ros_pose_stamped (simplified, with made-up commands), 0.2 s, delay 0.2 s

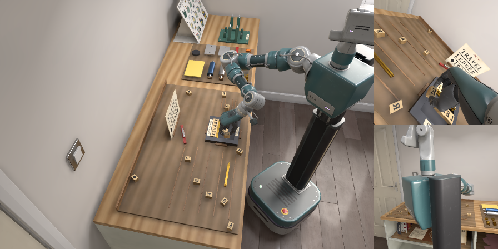R 434 -195 958, 0 0 -100, 85 -52 0, 13, tips 15 27 124, 15 66 125, 6 44 67, -10 41 60, -21 40 54. Base. Camera 1071 436 2030, -36 -55 -75, -83 56 -2
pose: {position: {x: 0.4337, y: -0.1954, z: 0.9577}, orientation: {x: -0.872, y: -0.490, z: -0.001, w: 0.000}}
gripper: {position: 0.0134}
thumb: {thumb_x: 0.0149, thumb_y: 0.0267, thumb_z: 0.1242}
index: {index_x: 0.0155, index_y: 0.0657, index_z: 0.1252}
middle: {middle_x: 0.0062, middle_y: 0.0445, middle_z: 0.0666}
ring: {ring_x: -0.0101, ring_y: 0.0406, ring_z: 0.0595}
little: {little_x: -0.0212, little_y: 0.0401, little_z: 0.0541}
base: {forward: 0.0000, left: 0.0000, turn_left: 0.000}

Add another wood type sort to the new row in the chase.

pose: {position: {x: 0.4096, y: -0.2364, z: 0.9370}, orientation: {x: -0.926, y: -0.377, z: 0.006, w: -0.001}}
gripper: {position: 0.0000}
thumb: {thumb_x: 0.0160, thumb_y: 0.0334, thumb_z: 0.1225}
index: {index_x: 0.0162, index_y: 0.0594, index_z: 0.1237}
middle: {middle_x: 0.0062, middle_y: 0.0445, middle_z: 0.0665}
ring: {ring_x: -0.0099, ring_y: 0.0404, ring_z: 0.0598}
little: {little_x: -0.0203, little_y: 0.0393, little_z: 0.0550}
